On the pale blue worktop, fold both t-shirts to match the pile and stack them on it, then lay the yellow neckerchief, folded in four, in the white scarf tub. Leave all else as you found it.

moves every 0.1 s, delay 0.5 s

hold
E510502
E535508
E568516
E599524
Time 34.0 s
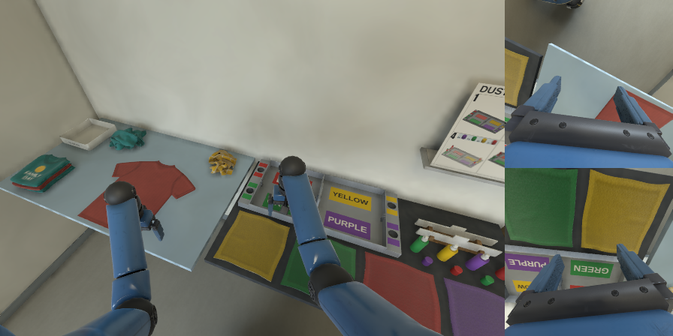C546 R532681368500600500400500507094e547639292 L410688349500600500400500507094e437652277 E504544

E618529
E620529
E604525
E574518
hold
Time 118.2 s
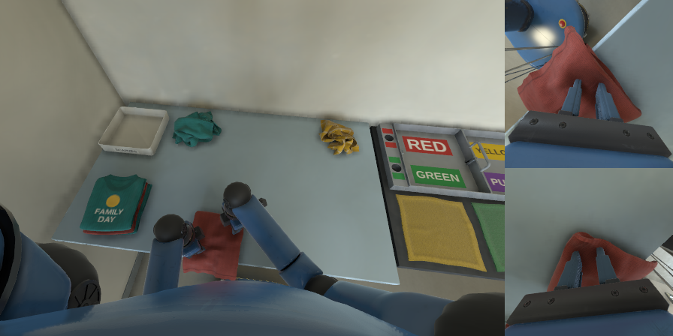C559 R486703310489599494548500412028e544652252 L458703294511599506452500588028e450647210 E506558

R500483500500500500506 L500482499500500500506
R501480499503503499500 L500480500501503501500
R503481498505507498513 L500482501503506503514
R508485496506509497500 L501485501504507504500
R512489492507510496507 L502488502504508504520
R516491488507511496500 L503491502504509504500
R519493486507510496506 L504493502504509504506
R520495485506509497500 L505495502504508503500
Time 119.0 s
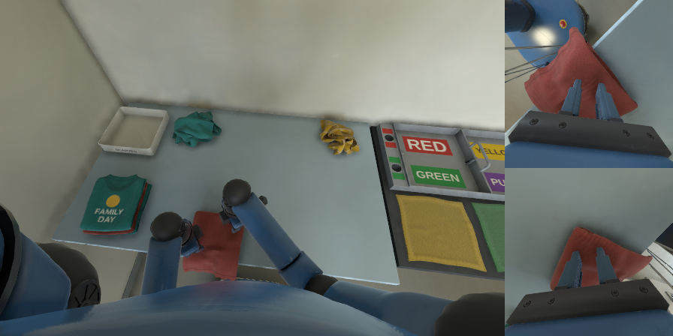C559 R487696309490599497545502411040e544652251 L457696294510599507454498589028e449647210 E506558

R519497484505508497500 L505497502504506503500
R516499487504506498500 L504498502503504502500
R511500491503504498500 L503499502502503501500
R506500496
R502499499500500500503 L500500500500501500503
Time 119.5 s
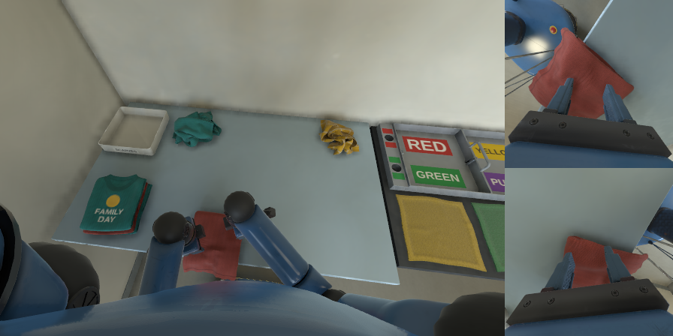C559 R495691304498599512528512405054e552654241 L459691295504599514470488594054e444646209 E506558

R500500500500500500500
hold
L500500500
R500499500500500500503
hold
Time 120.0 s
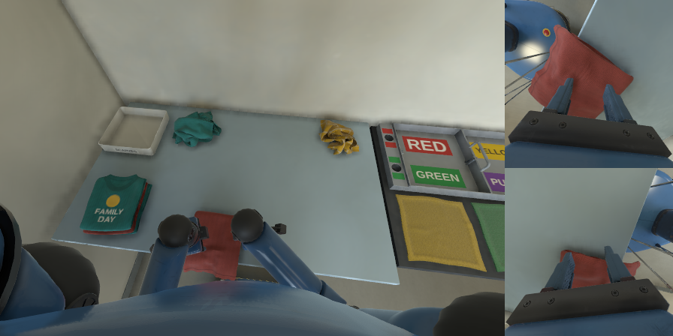C559 R501690299502598517520516404054e556655237 L461690296502598518476483596054e441646208 E506558

hold
hold
B499501500
B494504500
B487508500
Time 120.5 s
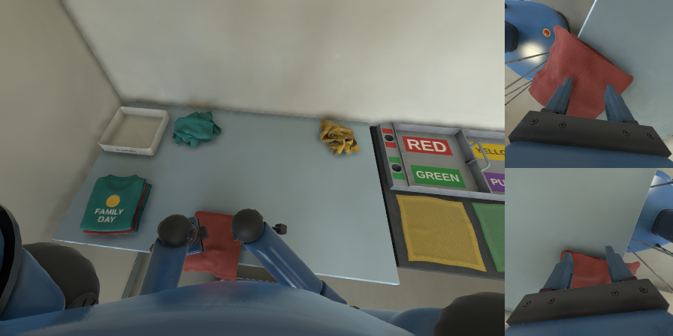C559 R501690299502598517520517403057e556655237 L460690296502598518476483596057e442646208 E506558

B480513500
B474517500
B468520499
B463522499
B460524499
B458526500
